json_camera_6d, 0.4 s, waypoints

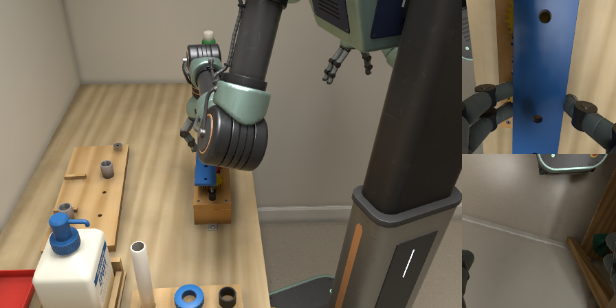R 361 -246 1297, -1 81 59, -93 22 -31, 126, tips 0 -75 146, 12 74 147, -12 74 147. L -62 -19 1074, -1 81 59, -100 2 -4, 44, tips 0 30 145, 12 -30 146, -12 -31 146. Base. Camera 751, 1 -81 -59
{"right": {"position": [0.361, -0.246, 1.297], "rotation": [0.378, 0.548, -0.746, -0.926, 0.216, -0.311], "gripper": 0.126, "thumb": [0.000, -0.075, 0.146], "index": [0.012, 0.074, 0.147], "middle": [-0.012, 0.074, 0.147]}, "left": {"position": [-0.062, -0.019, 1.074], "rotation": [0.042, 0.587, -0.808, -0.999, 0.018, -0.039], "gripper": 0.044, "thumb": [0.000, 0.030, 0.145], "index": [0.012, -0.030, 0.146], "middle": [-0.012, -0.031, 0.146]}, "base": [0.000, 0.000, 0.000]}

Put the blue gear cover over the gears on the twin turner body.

{"right": {"position": [0.361, -0.246, 1.296], "rotation": [0.378, 0.548, -0.746, -0.926, 0.216, -0.311], "gripper": 0.126, "thumb": [0.000, -0.075, 0.146], "index": [0.012, 0.074, 0.147], "middle": [-0.012, 0.074, 0.147]}, "left": {"position": [-0.052, -0.019, 1.074], "rotation": [0.059, 0.564, -0.824, -0.998, 0.021, -0.057], "gripper": 0.029, "thumb": [0.000, 0.000, 0.134], "index": [0.012, -0.005, 0.138], "middle": [-0.012, -0.006, 0.139]}, "base": [0.000, 0.000, 0.000]}
